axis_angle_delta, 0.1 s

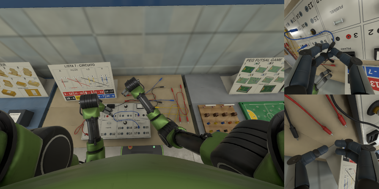R 524 130 62, 4 47 -88, -86 46 20, 15, tips 0 -17 129, 12 15 131, -12 15 131. L 339 223 108, -2 -40 -91, 39 84 -38, 0, tips 0 6 143, 12 -14 147, -12 -1 143. Base. Head 0 62. Camera 95 0 825, 47 0 -88, 0 -100 0

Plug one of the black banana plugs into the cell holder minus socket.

right position: -0.1 0.6 -1.2; rotation: -0.59 -0.16 0.79 24.6; gripper: 1.5; thumb: 0.0 0.0 0.1; index: 0.0 0.0 0.0; middle: 0.0 0.0 0.0
left position: 0.0 0.0 0.0; thumb: 0.0 -0.9 -0.4; index: 0.0 1.3 -0.5; middle: 0.0 0.1 0.0
base: 0.0 0.0 0.0
